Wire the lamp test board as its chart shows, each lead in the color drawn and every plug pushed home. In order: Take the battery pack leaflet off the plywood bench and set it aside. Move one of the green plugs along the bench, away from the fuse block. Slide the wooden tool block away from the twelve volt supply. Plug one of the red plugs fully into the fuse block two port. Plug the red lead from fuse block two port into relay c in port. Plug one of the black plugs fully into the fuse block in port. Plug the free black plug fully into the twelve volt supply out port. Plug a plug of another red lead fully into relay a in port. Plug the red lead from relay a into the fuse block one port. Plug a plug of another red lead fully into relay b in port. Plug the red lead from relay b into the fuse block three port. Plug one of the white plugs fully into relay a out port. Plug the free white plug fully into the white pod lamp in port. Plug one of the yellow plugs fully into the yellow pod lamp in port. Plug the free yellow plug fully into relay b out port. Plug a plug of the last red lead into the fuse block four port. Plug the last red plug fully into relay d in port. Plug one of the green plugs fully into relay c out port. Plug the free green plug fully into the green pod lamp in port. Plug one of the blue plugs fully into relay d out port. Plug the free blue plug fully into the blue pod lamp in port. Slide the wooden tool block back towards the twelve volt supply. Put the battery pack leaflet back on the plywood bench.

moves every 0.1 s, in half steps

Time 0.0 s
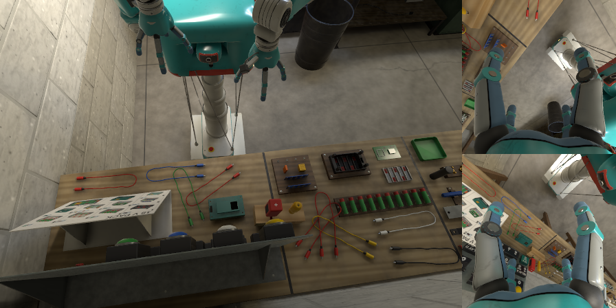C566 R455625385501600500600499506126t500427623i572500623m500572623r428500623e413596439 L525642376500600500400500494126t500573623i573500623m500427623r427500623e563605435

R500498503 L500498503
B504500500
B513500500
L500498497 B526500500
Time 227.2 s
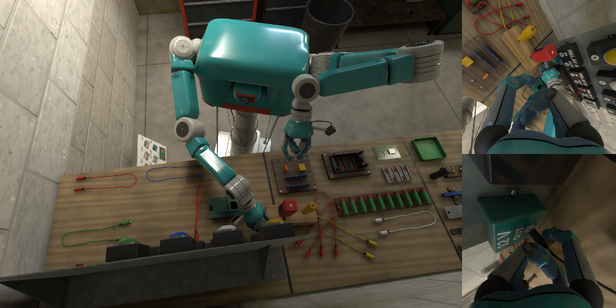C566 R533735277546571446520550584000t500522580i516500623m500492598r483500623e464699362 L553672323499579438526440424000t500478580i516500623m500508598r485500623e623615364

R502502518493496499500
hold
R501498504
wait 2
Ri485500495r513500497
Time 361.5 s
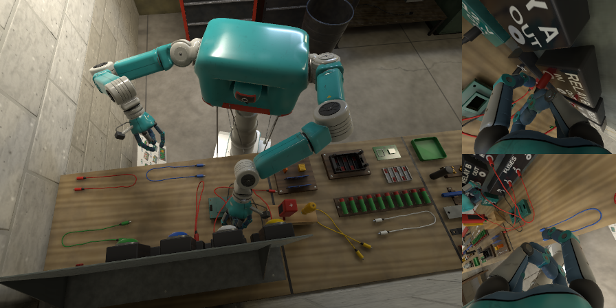C566 R437689340535579450479559578000t500522580i515500623m500493598r485500623e380684416 L506706272486577437528442423000t500478580i516500618m500508598r485500618e575644338

Li501500503r498500503
Li495500503r504500503
Li493500502r507500502
Li496500502r504500502
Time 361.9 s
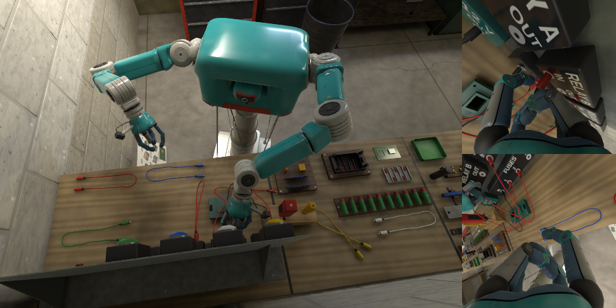C566 R437689340535579450479559578000t500522580i515500623m500493598r485500623e380684416 L506706273486577438528442423000t500478580i516500621m500508598r484500620e575644338

Li499500502r501500502
Lr500500502
Li500500501
R503498503 L500494506r500500501
R517504503499494501500 L502482518
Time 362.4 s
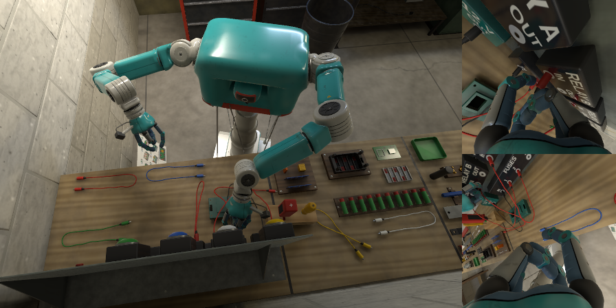C566 R437689340535579450479559578000t500522580i515500623m500492598r485500623e380684416 L506706273486577438527442423000t500478580i515500623m500508598r485500623e575644338

R534512500499488501500 L505466538
R552518498499482501500 L508454561501502499500
R565524499497476503500 L507448579501506496500e523438525
R571526499497474503500 L507448593500508494500
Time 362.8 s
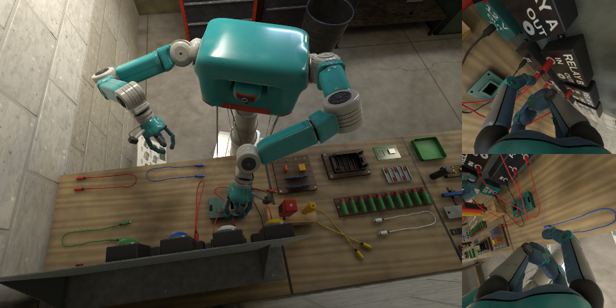C566 R448694340540579454468560574000t500522580i515500623m500493598r485500623e383688410 L507698285485577438525442422000t500478580i515500623m500508598r485500623e579634342

R574528499497474503500 L510452599501508493500
R579530499497472503500 L522454597500510492500
R581530498496472504500 L541456590500510492500
R582530496496472504500 L563462576501510490500
